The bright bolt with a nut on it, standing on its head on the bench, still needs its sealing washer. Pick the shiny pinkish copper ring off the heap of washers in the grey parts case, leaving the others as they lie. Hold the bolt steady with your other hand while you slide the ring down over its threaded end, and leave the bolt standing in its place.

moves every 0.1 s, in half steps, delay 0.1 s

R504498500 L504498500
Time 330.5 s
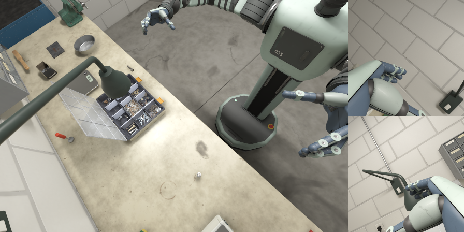C566 R473601382527497404409465476081t513490603i518589604m503590605r489590602e533638478 L544570277400494492492506599080t513510603i518411604m503411605r489410602e646567286

Rm500499500
Ri498500500m500484499r500491501
Ri496500500m500463488r500464495
Ri496500500m501453468r502446473
Ri497500500m502464463r502456456
Rm501484473r502480460
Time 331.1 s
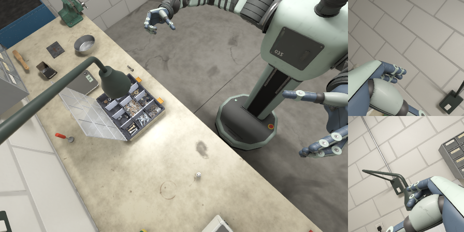C566 R474601382527497404409466476065t513490603i514589604m504545585r490543588e533638478 L544570277400494492492506599080t513510603i518411604m503411605r489410602e646567286

Rm501496488
Rm500498494
Rm500500496r500500497
R502504496504502502500t500503501i500497501m500500497
R500514491511504501500t500507501i500493501r500500499
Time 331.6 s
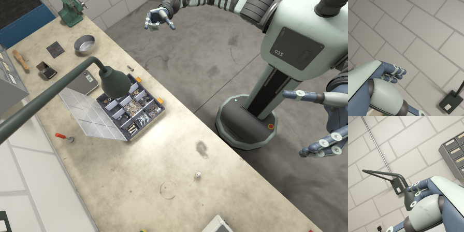C566 R474602382527497404409466476061t513489603i513589604m505537563r491534556e533638478 L544570277400494492492506599080t513510603i518411604m503411605r489410602e646567286

R497530483520506500500t500510501i500490501
R492548474530508501500t500511500i500490500
R490556469535510501500t500511500i500490500
R491558467537512501500t500511500i500490500
R490558469537512501500t500511500i500489500
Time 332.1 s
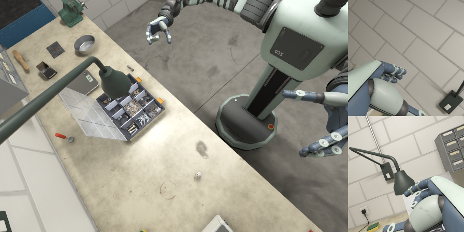C566 R471614376520520404408471474039t513504604i513574605m505537563r491534555e530634477 L544570277400494492492506599080t513510603i518411604m503411605r489410602e646567286

R490558469537512501500t500511500i500489500 L504500500
R489558466537512501500t500510500i500489500
R488556464537512501500t500509500i500489500
R488556464537512501500t500509500i500489500
R485556465537512501500t500510500i500495500
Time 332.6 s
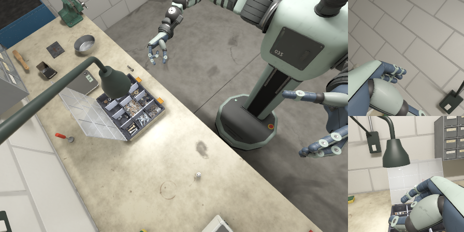C566 R467631367510551414405479476015t513519605i513557605m505537563r491534555e523626473 L544570277400494492492506599080t513510603i518411604m503411605r489410602e646567286

R483554464537512501500t500506500i500495500
R481552460537512501500t500504500i500496500
R477550459537512501500t500501500i500498500
R475550458537512501500t500509497i501492497m500500499r500500499
R474546455537512501500t500502500i500499500m501500500r501500500
